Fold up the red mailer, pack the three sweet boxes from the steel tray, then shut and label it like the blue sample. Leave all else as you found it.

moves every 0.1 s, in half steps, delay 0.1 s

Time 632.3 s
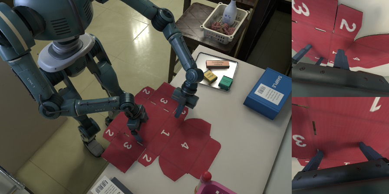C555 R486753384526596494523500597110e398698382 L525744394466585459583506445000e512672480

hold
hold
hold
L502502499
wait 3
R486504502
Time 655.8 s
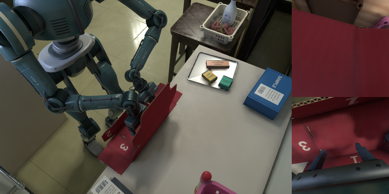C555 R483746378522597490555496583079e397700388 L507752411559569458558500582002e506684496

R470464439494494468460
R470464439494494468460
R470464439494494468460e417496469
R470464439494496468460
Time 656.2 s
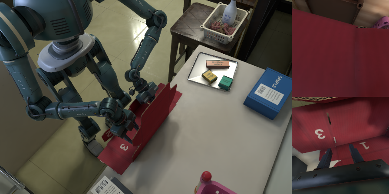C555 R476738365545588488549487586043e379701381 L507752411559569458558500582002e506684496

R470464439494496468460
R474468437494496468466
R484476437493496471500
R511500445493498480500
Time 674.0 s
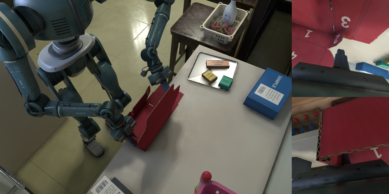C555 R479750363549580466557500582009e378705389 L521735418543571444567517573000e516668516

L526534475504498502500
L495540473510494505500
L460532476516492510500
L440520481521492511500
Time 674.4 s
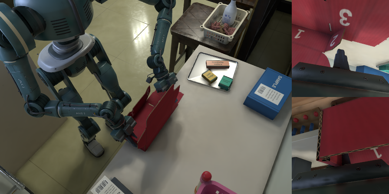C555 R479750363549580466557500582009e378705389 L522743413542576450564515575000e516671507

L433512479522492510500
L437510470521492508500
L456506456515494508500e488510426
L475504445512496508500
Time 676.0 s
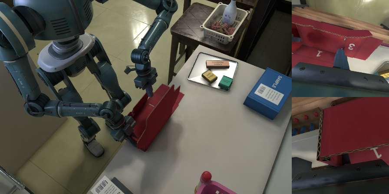C555 R479750363549580466557500582009e378705389 L492731421514597479557509581000e518668499

L433522575523498523500
L442538564520500517500e492514515
L466564538512500511500e488520505
L493584514
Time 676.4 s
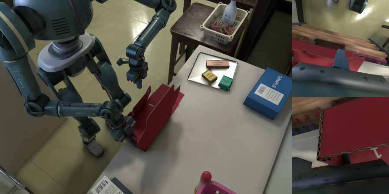C555 R479750363549580466557500582009e378705389 L480739434501600492556506583000e516671503

L525576504498500494500
L551554503491500487500
L568530496490500485500
L572512482492500491500
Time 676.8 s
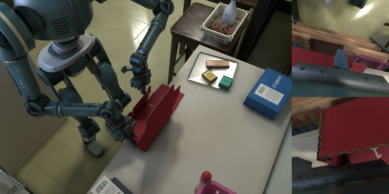C555 R479750363549580466557500582009e378705389 L489751435508599488556505583000e514674507

L562502459493500504500
L545500439493502517500
L517498429498502525500e503494446
L491498426507500529500
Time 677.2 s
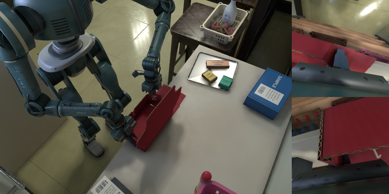C555 R479750363548581465558500581009e379705390 L499752423498599485556514582000e515672501

L463498440515500526500
L446500457523500520500
L448502477522502510500
L461500492517502504500
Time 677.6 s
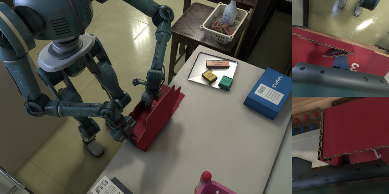C555 R479750363548581466557500582009e378705389 L490752413484599498554510583000e512674485

L479500500510500502500
L496502501503500500500
L520502504492500499500
L542500508480498496500
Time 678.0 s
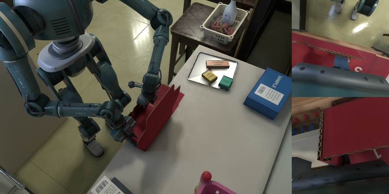C555 R479750363549581466557500582009e378705389 L489752413483599500554509583000e511674484

L555500523477498489500
L553500539477500483500e522484577
L540498545483500480500e518482569
L524498540490500482500
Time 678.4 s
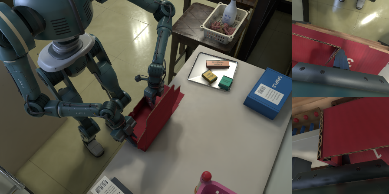C555 R479750363549581466557500582009e378705389 L499751421495599484555516582000e515671499

L510498520496500490500
L504500507
hold
hold
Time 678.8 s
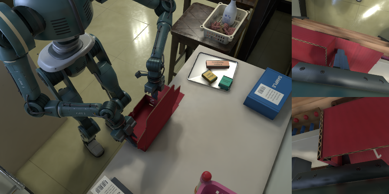C555 R479750363549581466557500582009e378705389 L500751424499598482556515581000e516671503

hold
L503498521498500491540
L506492546493500483540
L510486571489498475540
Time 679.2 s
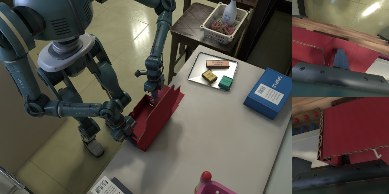C555 R479750363549581466557500582009e378705389 L501750427503598481557514581003e516671504

L510484584486498469540
L503494591484498469534
L496510592482500471500
L501536577481500472500
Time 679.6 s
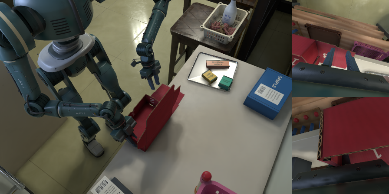C555 R479750363549581466557500582009e378705389 L501749448527591469558510581043e512667529

L509558556480500475500e472514544
L525564529483502478500
L541558501484504479500
L547532480487504485500
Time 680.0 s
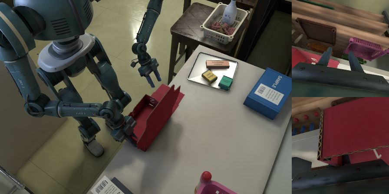C555 R479750363549581466557500582009e378705389 L506762455542580457561510579050e507672534

L543502473489504491500
L526468475492504494500
L507446483494504500500
L493436483494504502500
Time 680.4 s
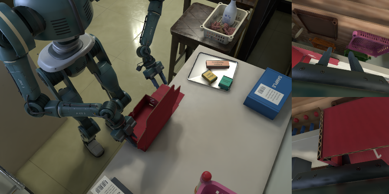C555 R479750363548581466557500582009e378705389 L511757451543576451564513576050e507670535

L487436477493506504500
L484440466490510506500e513474502
L477444459491510508500e514478495
L473450454491510508500
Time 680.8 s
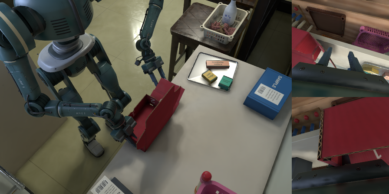C555 R479750363548581466558500581009e379705389 L508744445537574444567520571050e510664536

L471454451490510506500
L473456452492508507500
L475456450497504505500
L479460449502500506500
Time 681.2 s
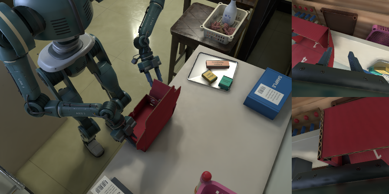C555 R479750363548581466558499582009e378705389 L503735436531573439570526567050e511664534

L479468446508498509500
L487482442512496508500e520512426
L493494440518492505500
L498508440523488501500
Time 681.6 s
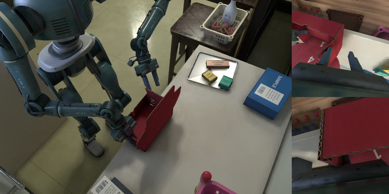C555 R479750362548581466558500581009e379705389 L499729423529580447567523571050e516667518

L501522441524484497500
L515534450522482489500
L531542462517484483500
L540550470511486482500
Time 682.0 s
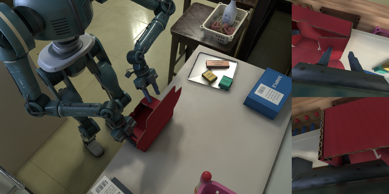C555 R479750362548581465558500581009e379705389 L502735412539585464559507580050e514674498

L543550473507490483500e484518458
L538546480502494487500e489512472
L531538486499498493500
L516524494
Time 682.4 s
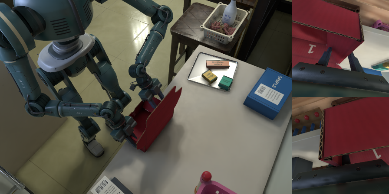C555 R479750362548581465558500581009e379705389 L509743408548582468556500583051e512676492

L507510499499500498500
hold
hold
L507508502500500500460
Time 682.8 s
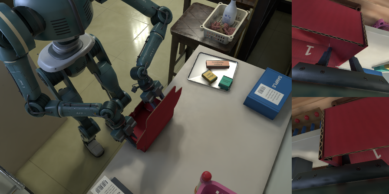C555 R479750362548581465558500581009e379705389 L510745407549581467556500583051e511677492

L511512504500500500460
L514514504502498499460
L514514504
L512510505
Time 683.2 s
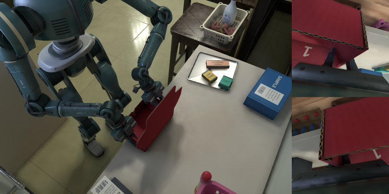C555 R479750363548581465558500581009e379705389 L511747407549581467556501583027e511677492

L512510508
L512510508504498499500
hold
hold
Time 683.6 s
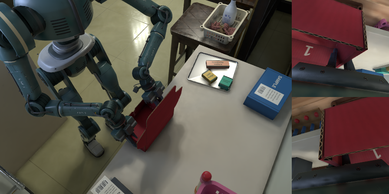C555 R479750363548581465558500581009e379705390 L512747408547580464557503582018e511677493

hold
hold
hold
hold
hold
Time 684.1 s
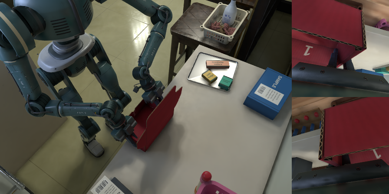C555 R479750363548581465558500581009e379705390 L512747408547580464557503582017e511677493

L510510505
L510508505
hold
L508506503
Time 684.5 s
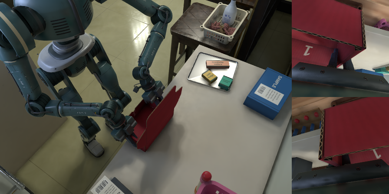C555 R479750363548581465558500581009e379705390 L512747408548581465557503582015e511677493

hold
L508506503
hold
hold
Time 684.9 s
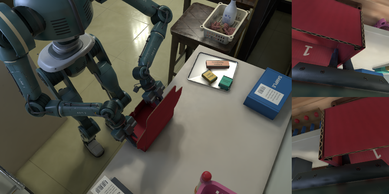C555 R479750363548581465559500581009e379705390 L512747408548581465557502582014e511677493

hold
hold
L507504502
hold
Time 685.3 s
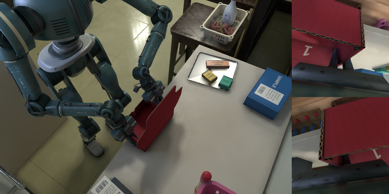C555 R479750363548581465559500581009e379705390 L512747408548581465557502582013e511677493

L507502502504496499490
hold
L507500502
L506500500504496499495
